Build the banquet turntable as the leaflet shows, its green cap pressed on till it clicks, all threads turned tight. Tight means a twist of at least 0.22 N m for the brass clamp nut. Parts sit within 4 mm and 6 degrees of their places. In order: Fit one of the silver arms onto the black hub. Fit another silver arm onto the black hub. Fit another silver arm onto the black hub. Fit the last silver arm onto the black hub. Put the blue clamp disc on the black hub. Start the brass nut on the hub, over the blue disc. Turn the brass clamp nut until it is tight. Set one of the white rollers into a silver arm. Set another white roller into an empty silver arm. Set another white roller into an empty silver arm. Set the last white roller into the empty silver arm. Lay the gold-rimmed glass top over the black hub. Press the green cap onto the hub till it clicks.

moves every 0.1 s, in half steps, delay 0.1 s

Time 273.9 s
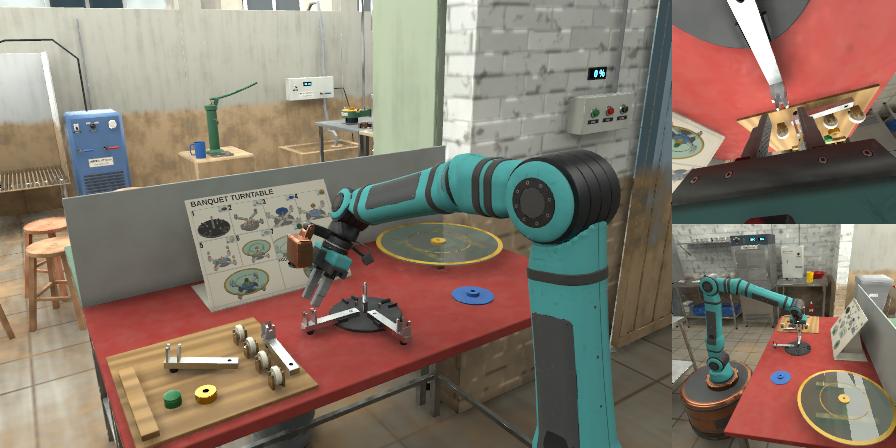C517 R482630533455586477545500411037

R373472411497524507500
R373486410497524507500
R371498410499524508500
R371504411499524508500
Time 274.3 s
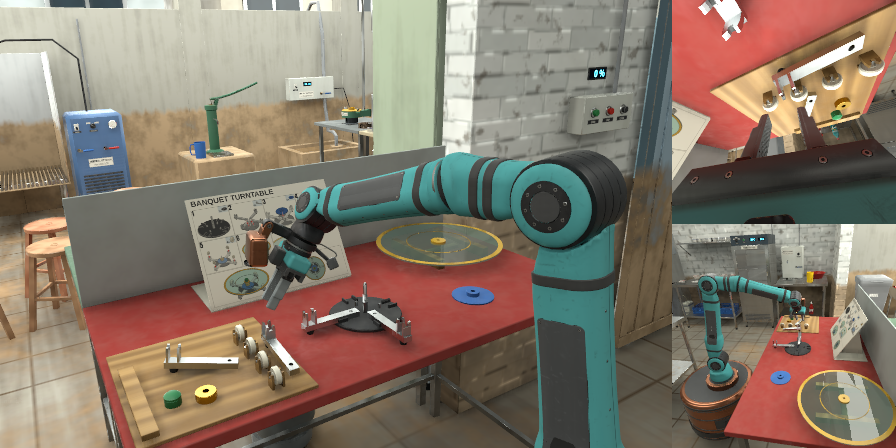C517 R460624518450585483531500405037

R372510411500524508500
R379516416500522508500
R395526426499520506500
R424528448499516506500
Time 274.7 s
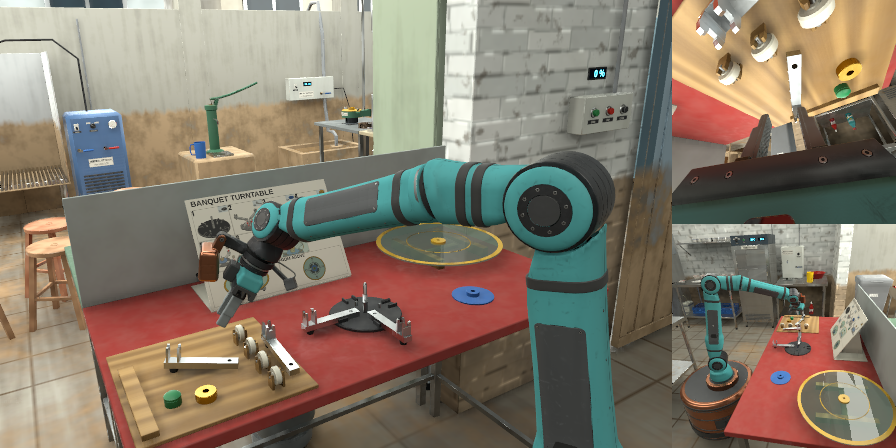C517 R438626503445583490517500402037

R458526470
R485518488
hold
hold
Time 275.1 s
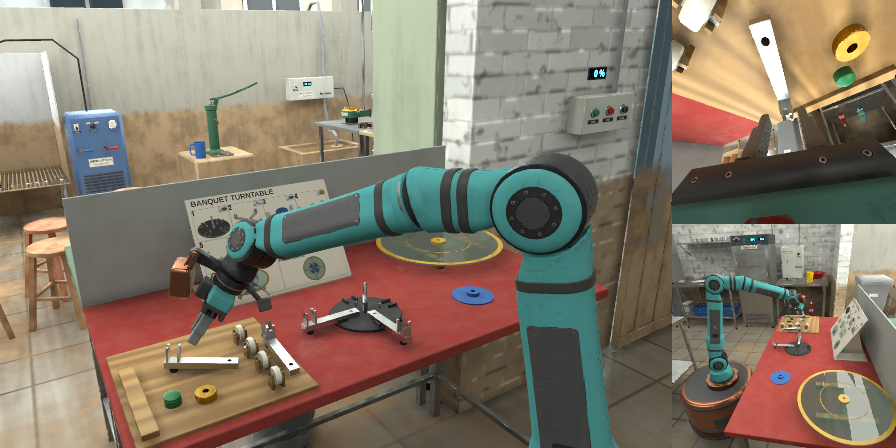C517 R428631496442581494510500401037

hold
hold
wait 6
R502512498
R504530498
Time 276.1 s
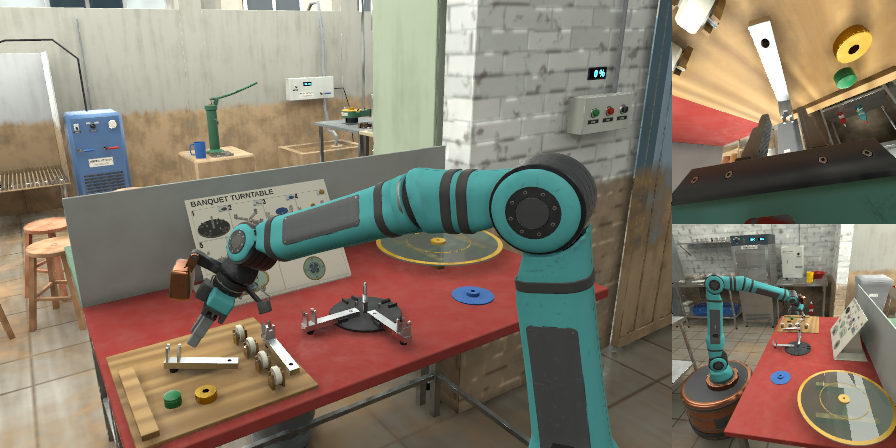C517 R428631496442581494511500401037

R504556498
R504570498
R504564500
R504544498
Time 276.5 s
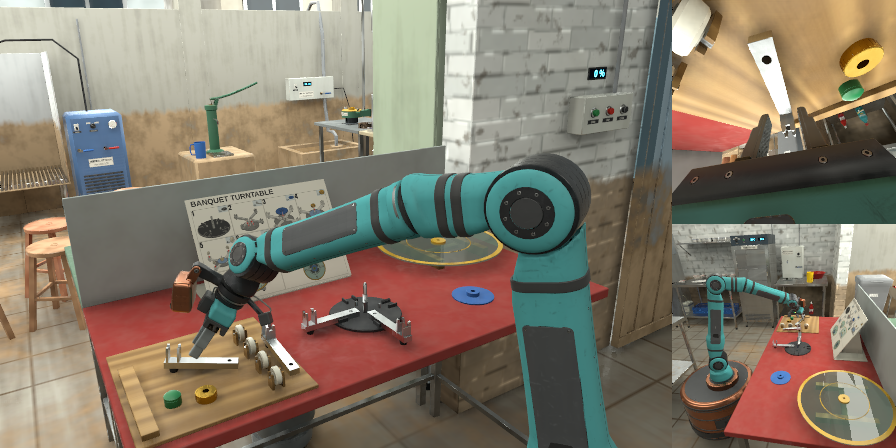C517 R428641496442581494511500401037

R502520498
R502506498
hold
R502498500500500500471
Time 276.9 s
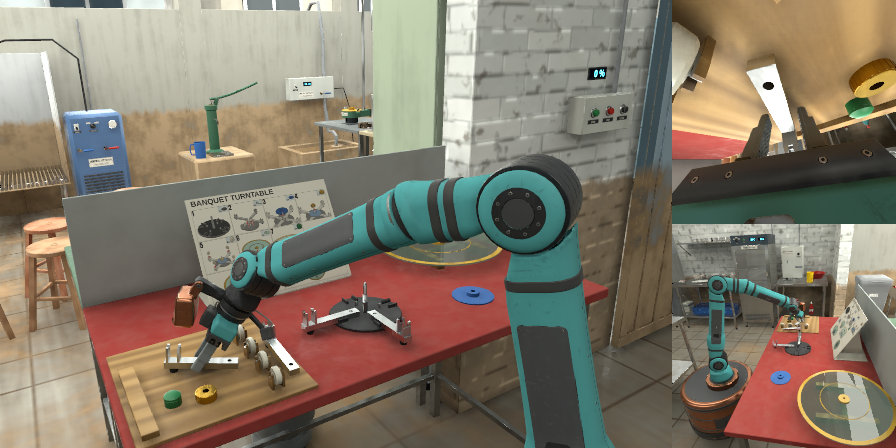C517 R428646496442581494511500401037

hold
hold
hold
R502494498
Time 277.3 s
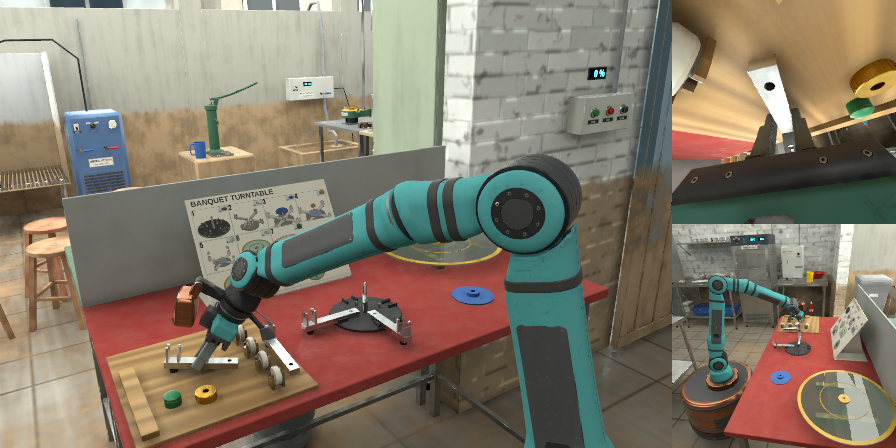C517 R428646496442581494511500401021

R502486498
R502472498
R502452498
R502438498
R502438498
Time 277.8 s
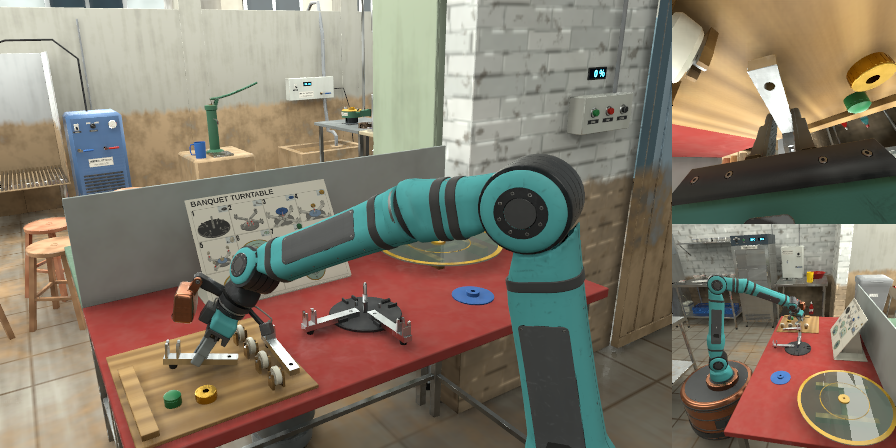C517 R428643496442581494511500401021

R502448500
R502468500
hold
hold
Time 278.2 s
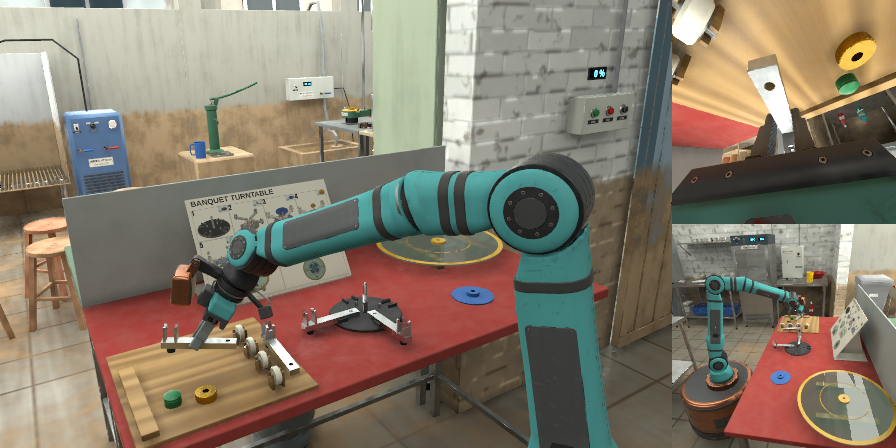C517 R428634496442581494511500401021

R502496498
hold
R504494500
R513490509500504500500
R525484525500510500500
R547472549500520498500
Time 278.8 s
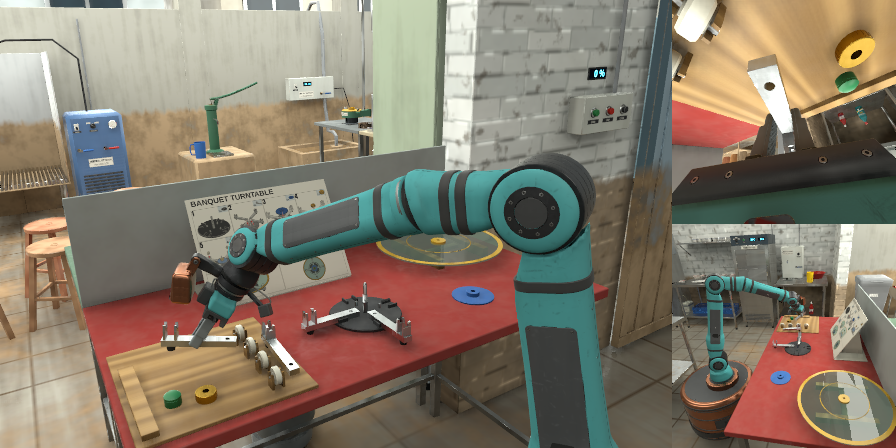C517 R429633497442581495509500400021

R570462574500530498500
R587456595500538496500
R597454605502542496500
R602460611502544496500
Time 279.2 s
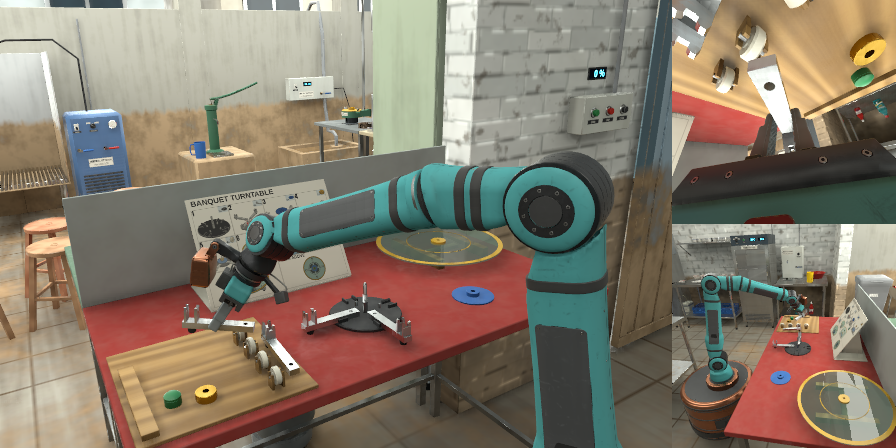C517 R439628508443582503495499400021

R603464611502546496500
R606472613499546496500
R607480613499546496500
R610490615499546496500
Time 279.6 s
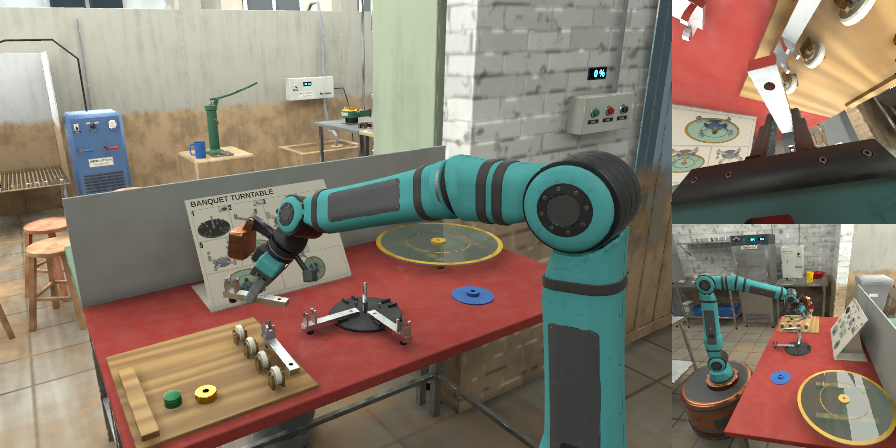C517 R458622530448584519465499406021

R609500613500546496500
R609512614500546496500
R608524611500546496500
R608534610499546496500
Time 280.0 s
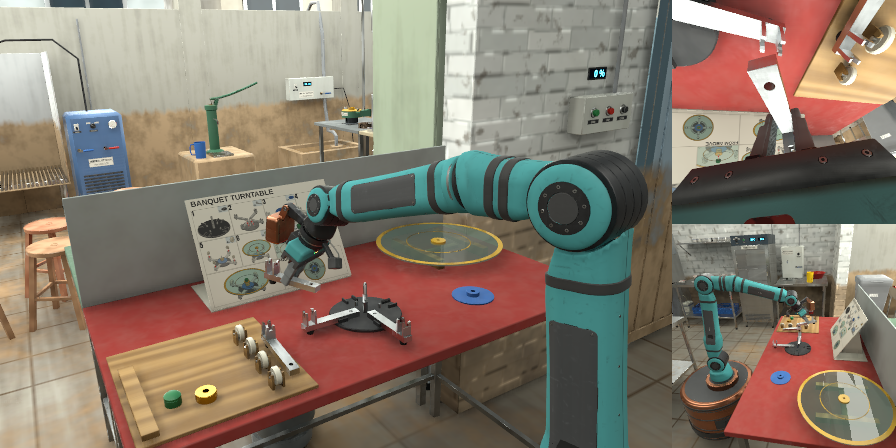C517 R474622548456585529444499417021

R605540609499544496500
R603548606499544496500
R599552599497542497500
R580560579498534499500
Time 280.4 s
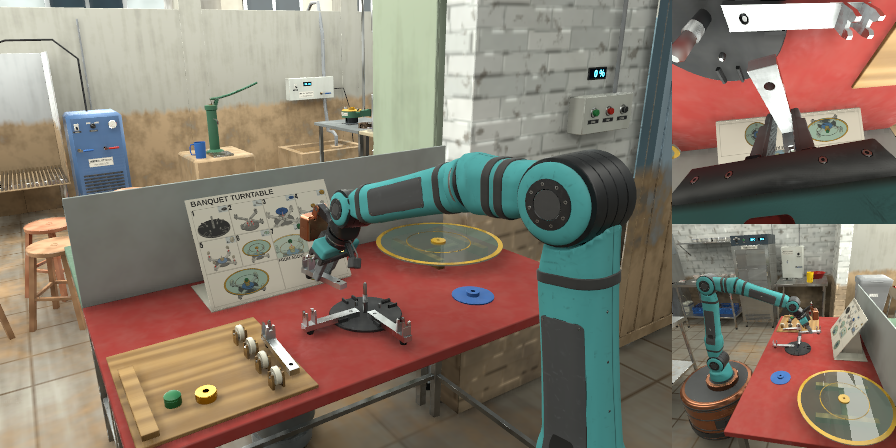C517 R492629567467586538424500435021

R556564555500524497500
R530552527
R512534510
hold
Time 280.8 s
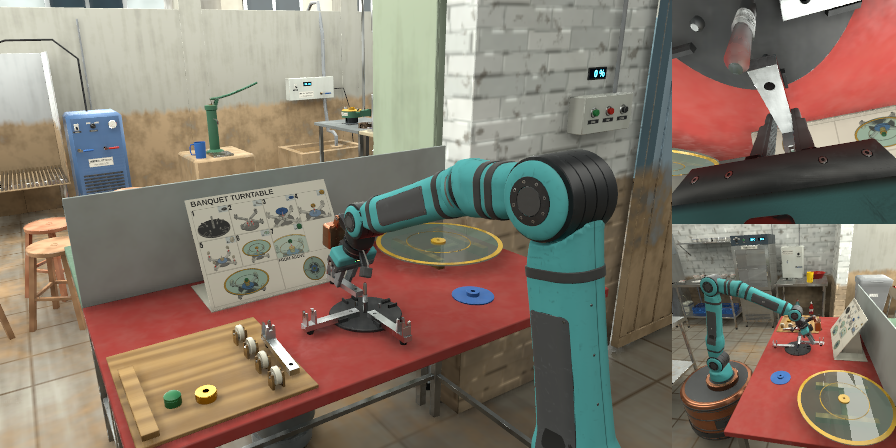C517 R504640578475587542414500448021

hold
hold
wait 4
R501500498
R499504497
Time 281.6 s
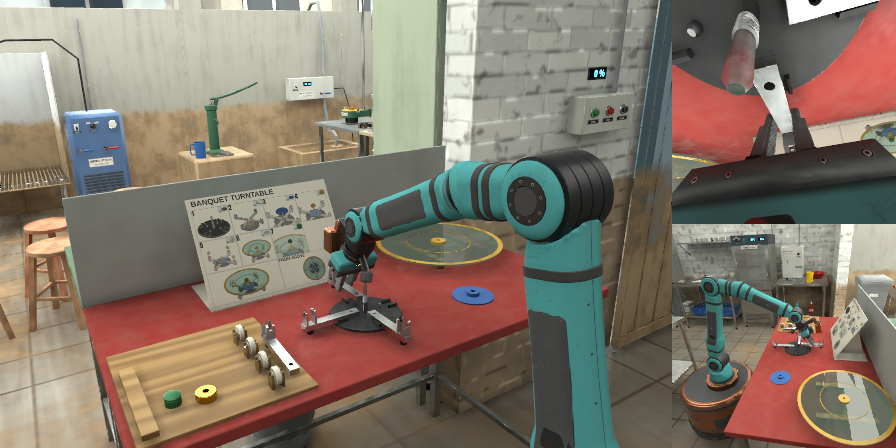C517 R504642579475587543414501449021

R499512497
R499516497
R501520498
R501520498
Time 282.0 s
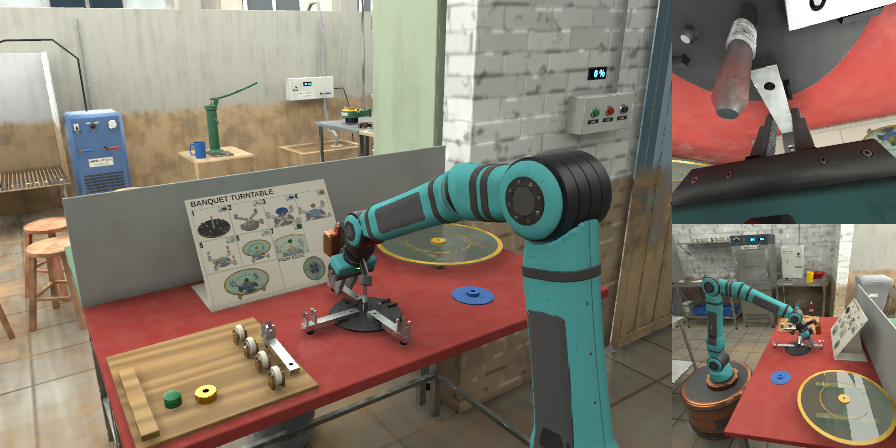C517 R504645578475587543414501449021

hold
hold
hold
R502498497500500500516
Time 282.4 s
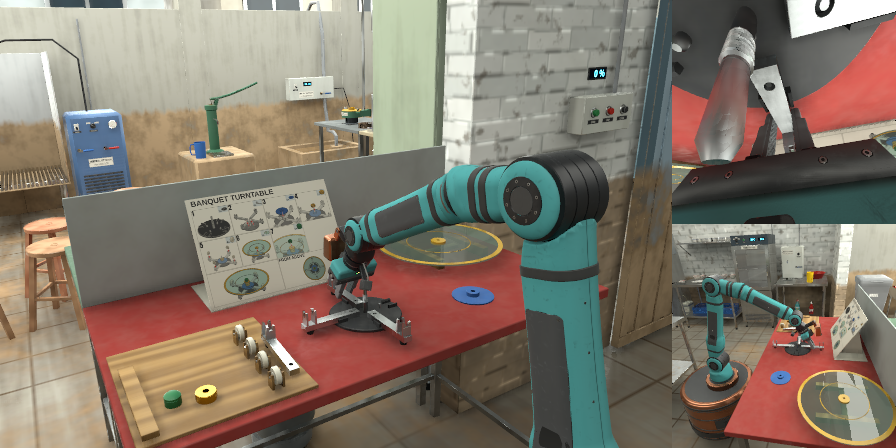C517 R504647578475587543414501449021

hold
hold
hold
R502496501
R502484501
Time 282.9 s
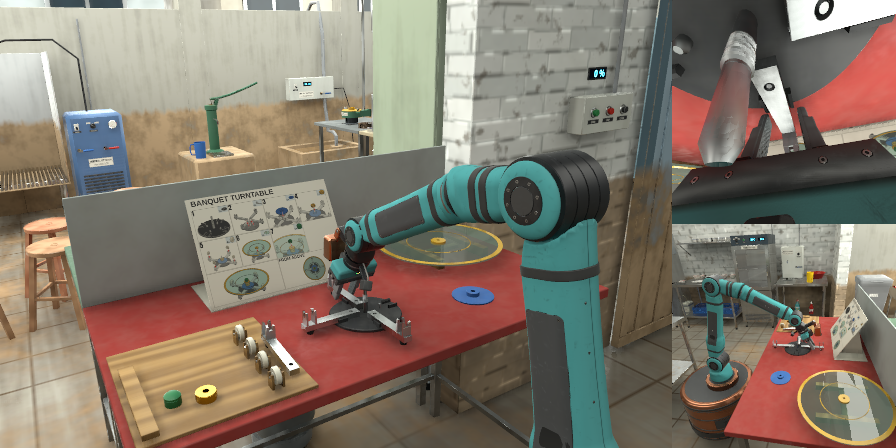C517 R504647578475587543414501449037

R499466497
R495442485
R484426469
R464434436498500499500
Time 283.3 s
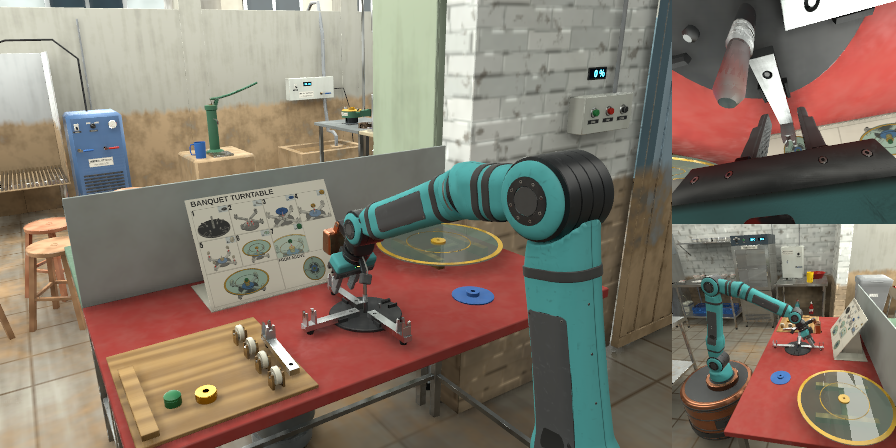C517 R503641577475587543414501449037

R444456403
R432476380496500500500
R429482373496500500500
R427482372496500500500
